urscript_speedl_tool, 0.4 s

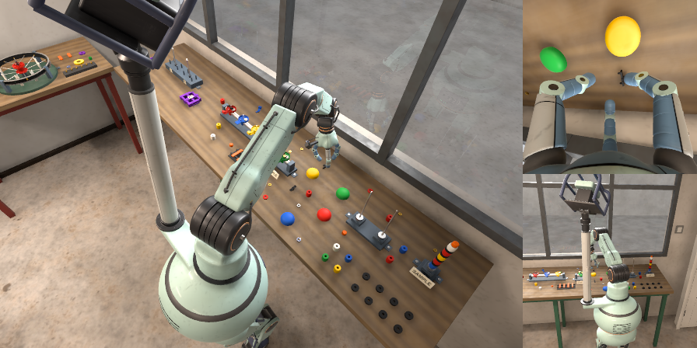R 285 952 882, 16 97 -18, 5 17 98, 49, tips 0 -32 147, 28 16 147, -29 17 147. Base. Camera 1021, 0 76 64, 100 0 0

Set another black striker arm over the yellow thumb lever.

speedl(in_tool([0.016, -0.001, -0.004, -0.37, 0.71, 1.52]), a=5)
rq_move(166)
set_thumb([0.000, 0.000, 0.000])
set_index([0.000, 0.000, 0.000])
set_middle([0.000, 0.000, 0.000])
set_base([0.000, 0.000, 0.000])
